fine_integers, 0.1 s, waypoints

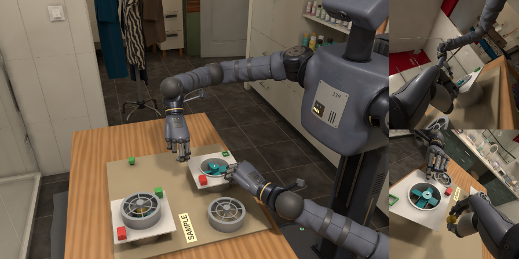R 550 -142 114, 1 0 -100, 19 98 0, 16, tips 15 30 124, 24 63 125, 6 61 125, -10 43 56, -22 42 51. L 436 -14 84, 26 -72 -64, -22 60 -77, 0, tips 21 -44 80, 18 -47 124, 6 -44 74, -10 -40 66, -22 -39 60. Base. Camera 837 703 757, -31 -79 -52, -93 37 -2
54968,-14166,11400,2978,31187,-11,1646,1549,3050,12446,2378,6260,12500,589,6130,12529,-989,4282,5570,-2196,4198,5052,43645,-1420,8374,-4698,26756,-12595,0,2101,-4430,8012,1762,-4730,12439,596,-4376,7427,-995,-4009,6625,-2232,-3853,5959,0,0,0

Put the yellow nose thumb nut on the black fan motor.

50490,-11001,11634,-466,31420,-26,218,1652,5045,11804,2193,5437,12218,609,5017,12067,-1007,4274,5545,-2145,4158,5089,43761,-1480,8324,-4717,26887,-12458,0,2099,-4458,8017,1656,-4919,12535,591,-4343,7482,-1021,-4044,6569,-2231,-3853,5951,49,0,-1
